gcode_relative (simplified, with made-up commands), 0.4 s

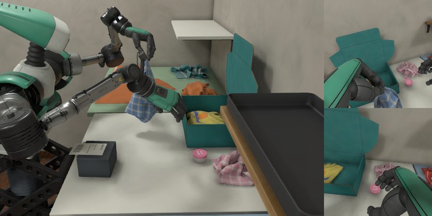R 584 -180 1003, 13 51 -85, 97 -25 0, 49, tips 15 15 124, 21 79 125, 4 79 125, -12 80 121, -28 82 109. L 508 28 1140, 20 -46 -87, -98 -4 -21, 0, tips 15 -41 125, 22 -52 126, 7 -50 126, -12 -47 122, -28 -49 110. Base. Camera 518 -1116 1418, 4 92 -40, 100 -4 0

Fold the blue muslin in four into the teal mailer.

T1 G91 G1 X-17.2 Y38.4 Z7.5 A10.7 B-3.5 C-9.1 S49.6
T2 G91 G1 X22.1 Y3.8 Z5.3 A0.1 B-0.3 C10.5 S0.0
